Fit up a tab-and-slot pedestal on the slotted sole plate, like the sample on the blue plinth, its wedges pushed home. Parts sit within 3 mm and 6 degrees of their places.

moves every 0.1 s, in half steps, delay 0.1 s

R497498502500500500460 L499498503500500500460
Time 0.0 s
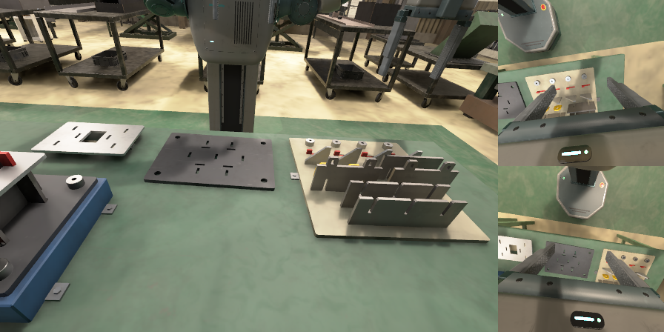C536 R499521430500600500600500501128e415446417 L608543410500600500600500501128e644466487

R482502497500500500460 L502500508500506500460
R455508487500500500460 L509504516500516500460
R423516475500500500460 L515510526500530500460
R394520464500500500460e393536499 L522514534500540500460
R374524458500500500460e374544506 L528518540500548500471
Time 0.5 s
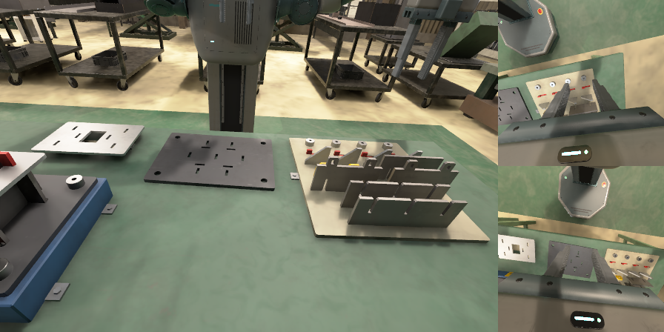C536 R490523427500600500600500501045e406450417 L610545413500600500599500488046e646472490

R365526454500500500468e365550514 L530520543500550500500
R365528454e365554518 L532520544499552498500
R365528454e369558525 L532520544499552498500
R374526458e381556530 L529518541501548497500e525604527
R387524461e398552531 L524518537502544499500e514568524
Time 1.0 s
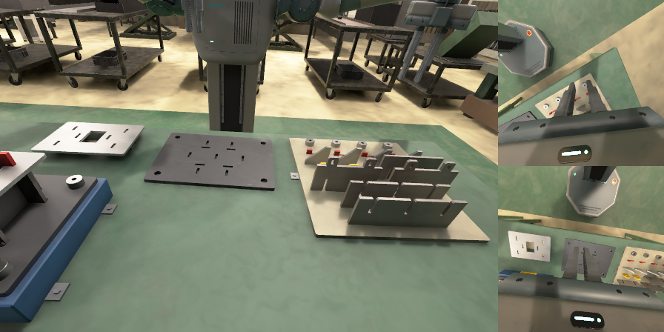C536 R465528417501600500600499501013e379460421 L616549421499600499590500456028e653492498

R399520466e413546529 L522514534502538499500e504516530
R402520467e417546532 L522514534502538499500
R389522465e410552540 L528514540501540497500
R377524460e405558551 L530518543500546500500
R367526454e401564557 L532518544500550500500
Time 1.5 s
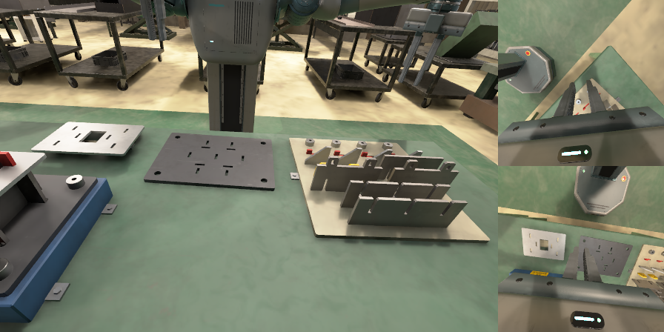C536 R444533410500600500600500501013e361470429 L621552427500600500574500433028e652489506

R364528452e407560563 L531520542500552500500
R361528451 L529520534500552500500
R362530453 L525520520499552498500
R362534453 L520520502499554498500
R367544454 L513520486499554498500
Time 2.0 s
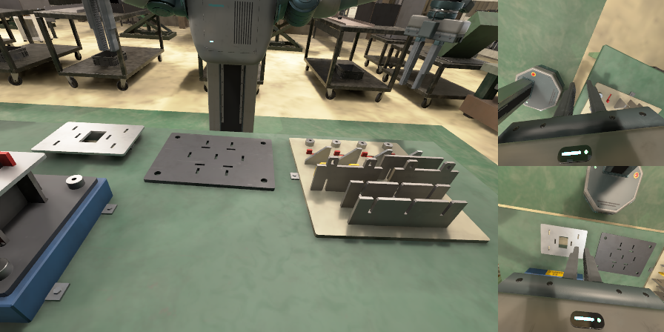C536 R418538400501600500600499501013e344482441 L627557433500600500547500411028e651484514

R373562456e446560554 L508522470500554500500
R387580461498502501500e455556549 L504522456500552500500
R406602469e463558540 L503524445500550500500
R429616477e474556527 L500530433500548500500
R453624486e483552514 L500540412500538500500
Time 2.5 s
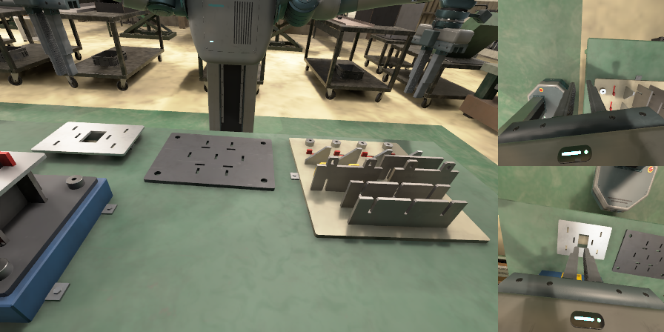C536 R397554393501600500600499500013e335494451 L628561424499600500513500401028e654496505

R472616491 L495544392499528498500e504682371
R486598496 L481544379499516498500e484696348
R494572501 L464532373e465668335
R498542504 L441516370e452622334
L423500371e446566335
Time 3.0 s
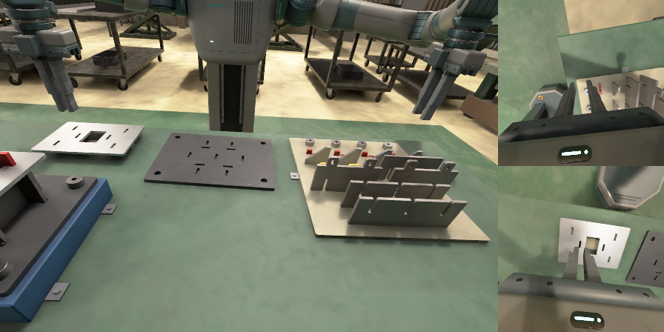C536 R394573392500600500600500500013e333501452 L624569402499600500500500400028e651528478

L412490373e445522345
L409484375e444492355
L410484376e442472365
L410484376e439456371
L411484378e437444379
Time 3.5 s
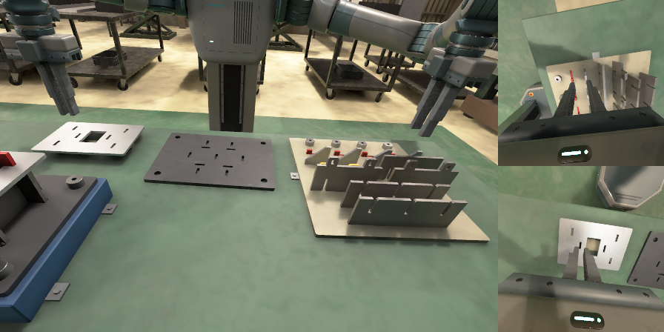C536 R393573392500600500600500500013e333501452 L607568377500600501500501400028e640528450

L411484378e430440383
L411484378e422444386
L412484380
L415486385
L420486394
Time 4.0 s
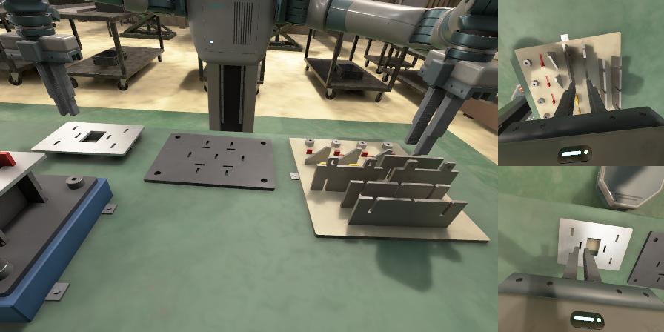C536 R393573392500600500600500500013e333502452 L590565353500600501500501400028e624518428

L434490414
L451492436
L472496463
R501498502
hold
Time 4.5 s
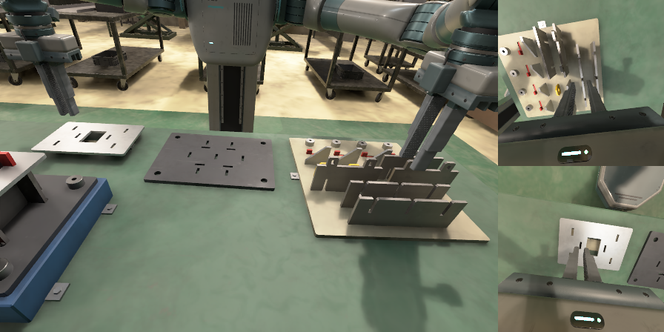C536 R393573392500600500600500500013e333502452 L580564340500600500500500400028e612517417

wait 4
R502498503 L502498503
R502496503
hold
L500498504
hold
hold
hold
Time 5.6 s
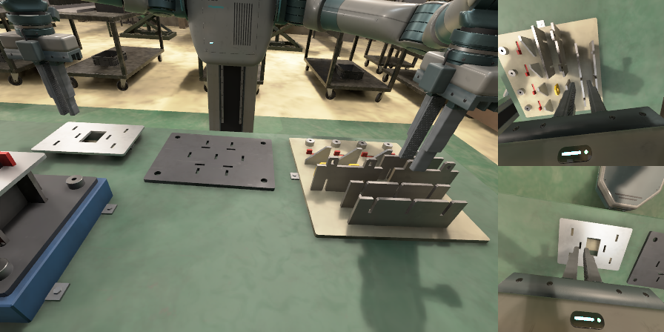C536 R393573392500600500600500500013e333502452 L580564341500600500500500400028e613517417

L503516501
L503536501
L504556500
L503568501
L501572502
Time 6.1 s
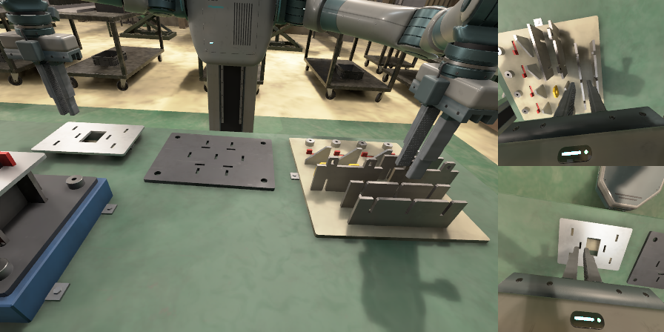C536 R393573392500600500600500500013e333502452 L581571340500600500500500400028e613520417

L502574503
L499564503
L499554503
L501534502
hold
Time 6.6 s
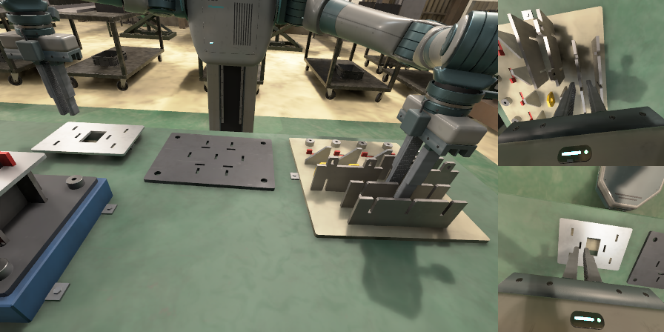C536 R393573392500600500600500500013e333502452 L581583340500600500500500400028e613527419

hold
hold
L499498503500500500472
hold
hold
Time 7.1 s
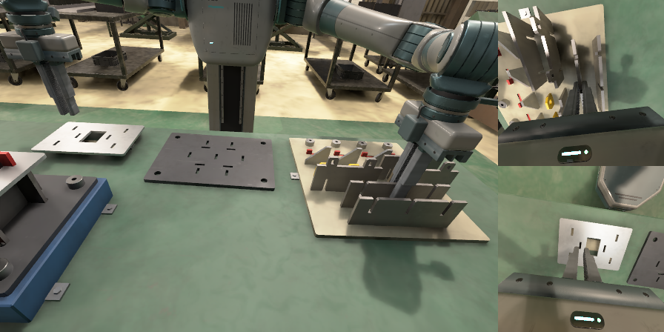C536 R393573392500600500600500500013e333502452 L581584340500600500500500400005e613527419

hold
L499494503
L499468503e495482496
L496434505e495464491
L489392509e492446486
L475366517e492434486
L452358528e491416484
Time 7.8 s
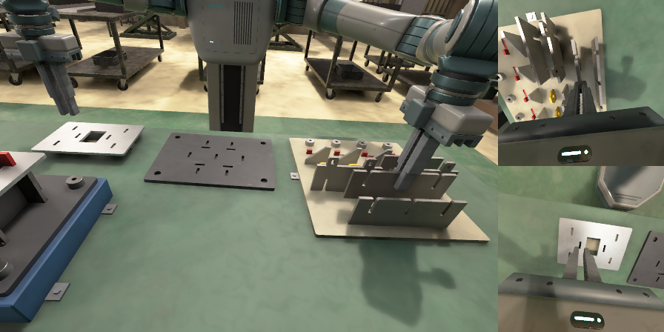C536 R394573392500600500600500500013e333501452 L580572341500600500500500400006e613521418

Re503506494 L426368540503502501500e488406486
L401396553e483408487
R499498503 L382428564504502500500e479424487
L371464572504502500500e475452485
L366490575505502501500
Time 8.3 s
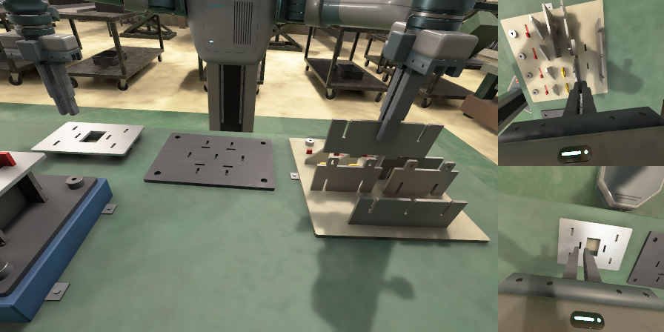C536 R393573392500600500600500500013e333502452 L561554350500600502499502400006e611505416

L364510576505502501500
L363524575505502501500
L363532575505502501500
L363534575505502501500
L363534575505502501500e433518460
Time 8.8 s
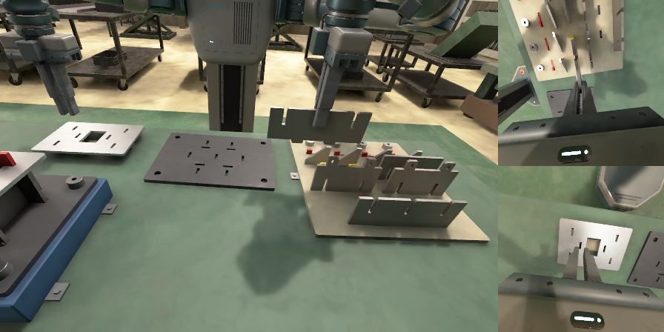C536 R393573392500600500600500500013e333502452 L535559364500600505498505400006e603507410

Re502494496 L364534576
L364536576504502500500
L366536575505502501500
L366540573505502501500
L368542572505502501500
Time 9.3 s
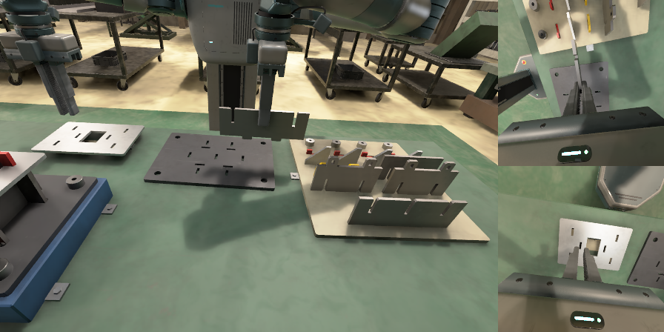C536 R393573392500600500600500500013e333501452 L509567379500600508497508400006e587511403

L373546569
L385548564504502500500
L412548551
L442546536
L470530520501500502500
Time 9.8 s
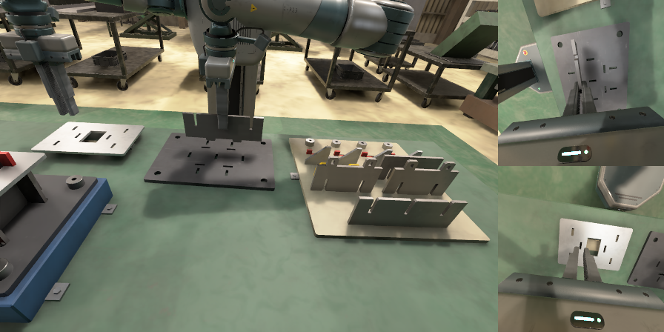C536 R393573392500600500600500500013e333501452 L488577389501599510496510401006e570517398

L488516511
hold
hold
hold
hold
L503502501
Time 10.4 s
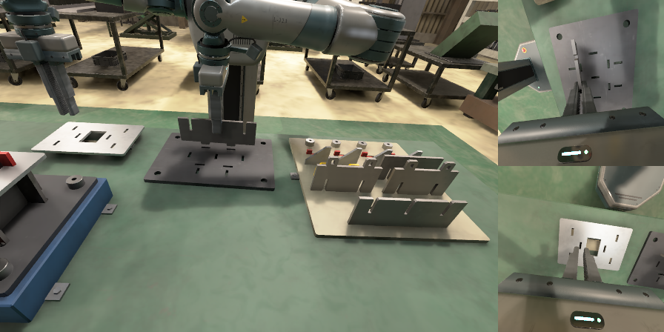C536 R393573392500600500600500500013e333501452 L486580391500599511496511401006e569519397

L503510501
L503514501e503506501
L501512502e500502500
hold
L502500499
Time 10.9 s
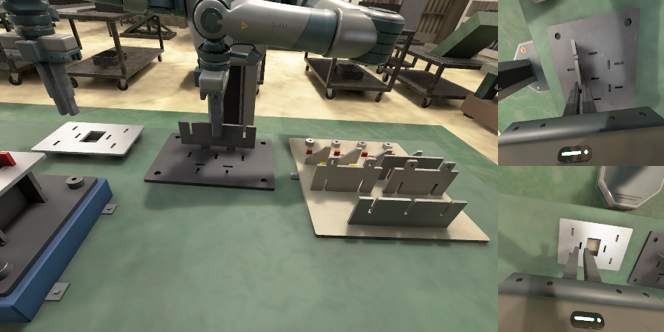C536 R393573392500600500600500500013e333501452 L486582390500599511496511401006e569520397

L501500497
L501500495
L501500495497500499500
L502500496496500500500
L503500501491500501500
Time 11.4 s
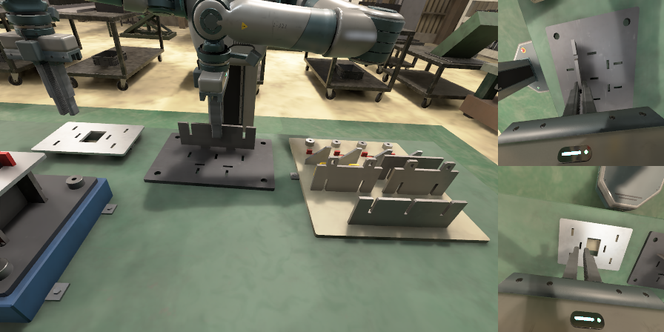C536 R393573392500600500600500500013e333501452 L486583390501599511496511401006e569520397

L501498502488500503500
L502498503485500502500
L501498506485500502500
L501502506487500501500
L501502506
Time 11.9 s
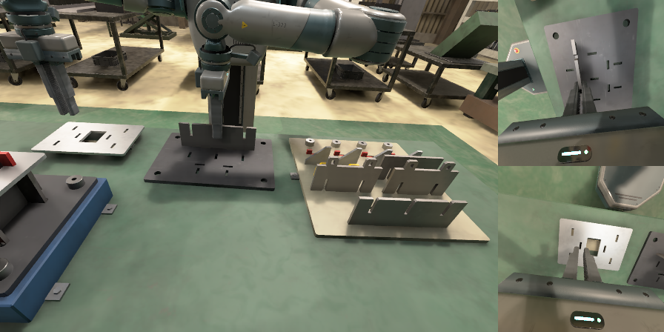C536 R393573392500600500600500500013e333501452 L486584391500600503496503400006e570520398

L501500506493500500500
hold
hold
hold
hold
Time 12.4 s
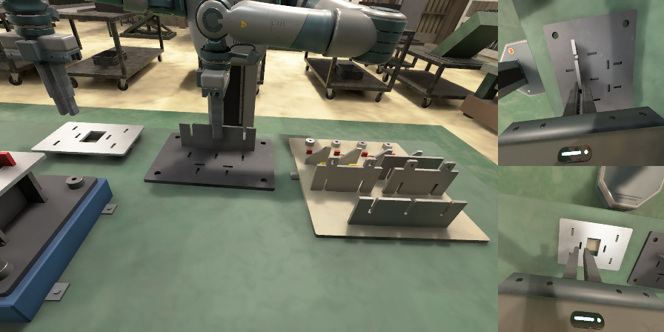C536 R393573392500600500600500500013e333501452 L486584391500600500496500400006e571520398

L501500502500500500512
hold
hold
hold
L504486502
L504458502
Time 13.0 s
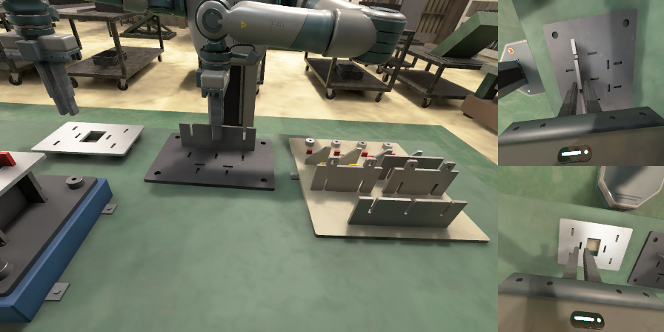C536 R393573392500600500600500500013e333501452 L486584391500600500496500400018e570520398

L509424499
L518396492
L540392477500500500510
L568406458
L594432443
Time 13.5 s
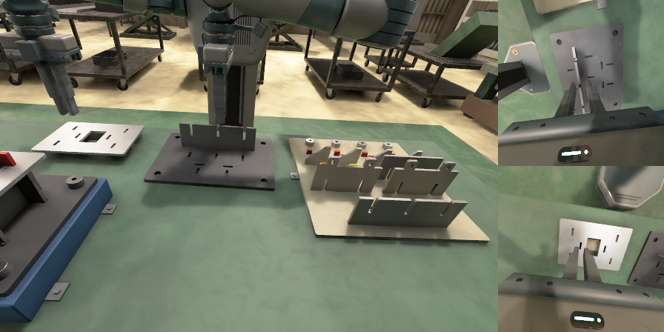C536 R393573392500600500600500500013e333501452 L491567388500600500496500400028e574510398

L612458433
L621476425500498500500
L624488423e581494532
L624494423
L624496423500498500500
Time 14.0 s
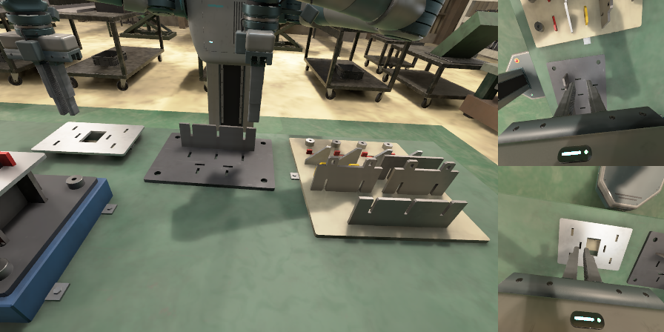C536 R393573392500600500600500500013e333501452 L513562373500600500497500400028e591508404

L625498425
L626498422
L626496422
L626496422497498499500
L624496423
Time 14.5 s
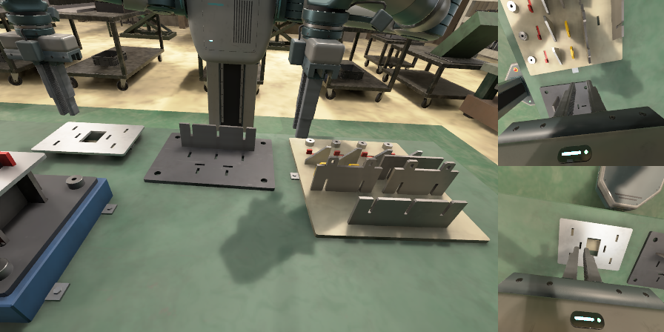C536 R393573392500600500600500500013e333501452 L536562358499600501498501400028e602508410

L624496423e526494517
L626498422499498498500e515492510
L626496422e508492507
L624498423499498498500e502494503
L624506423e495496499
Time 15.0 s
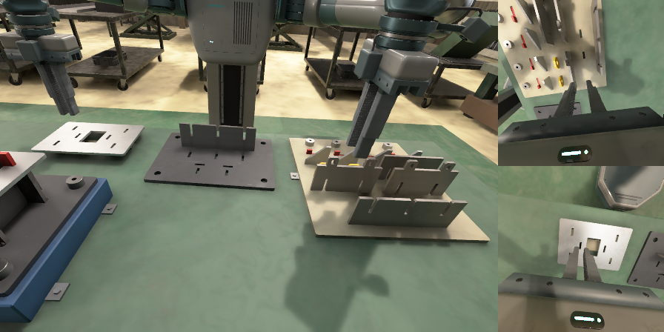C536 R393573392500600500600500500013e333501452 L560562342499600501499501400028e606507413

L617524427497498499500
L607550433
L584576449
L555598468
L528602484
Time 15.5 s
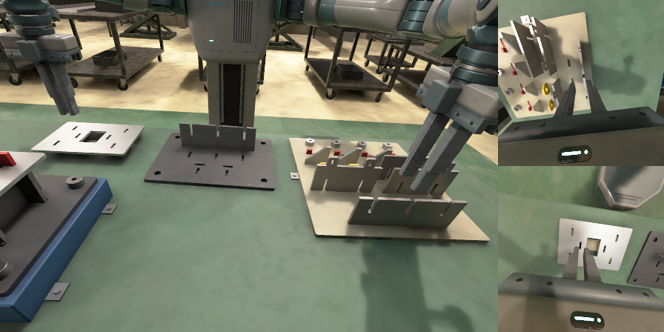C536 R393573392500600500600500500013e333501452 L580571330499600501500501400028e604511411

L510590494
L503564501
L499536503
hold
hold
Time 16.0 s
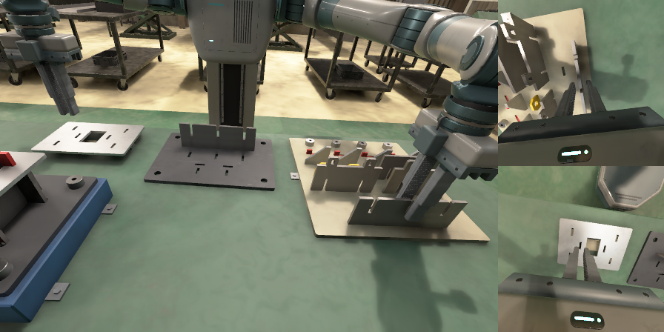C536 R393573392500600500600500500013e333500452 L581584329500600500500500400028e604518411

L501500502
hold
hold
L499498503500500500472
hold
hold
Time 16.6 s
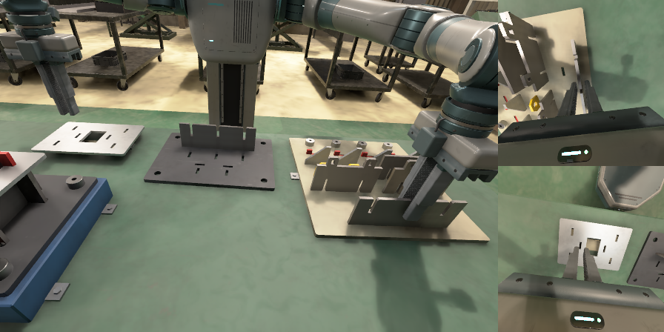C536 R393573392500600500600500500013e333500452 L581584329500600500500500400005e604518411

hold
L499484503500500500500
L498458504
L490422506
Re502500496 L475388512500500500500e492444493
L451372524e489440493
L428380535503500501500e482444489
